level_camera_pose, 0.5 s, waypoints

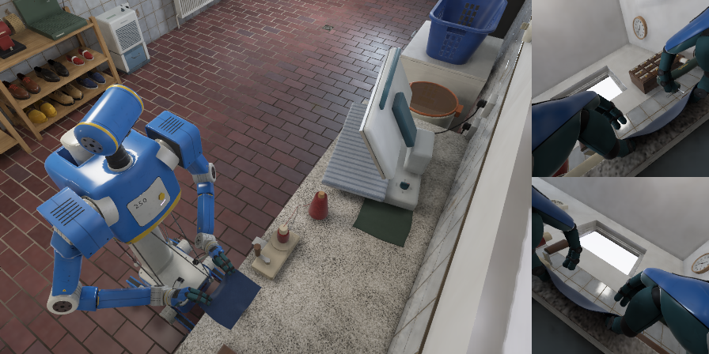R -231 1240 423, 93 21 -29, 20 -98 -6, 31, tips 15 24 124, 21 70 126, 4 70 125. L -156 1241 535, 64 21 -74, -13 98 16, 31, tips 14 -24 125, 21 -69 125, 4 -70 126. Base. Camera 1256, -1 77 63, 100 1 0
R442810356593521471520402494031t500500500i500500500m500500500 L461810384564521426487598516031t500500500i500500500m500500500 B500500500

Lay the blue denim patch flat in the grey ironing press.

R442810356593521471520402494020t500505500i500494500m500495500 L461811384564521426487598516019t501494500i500505500m500506500
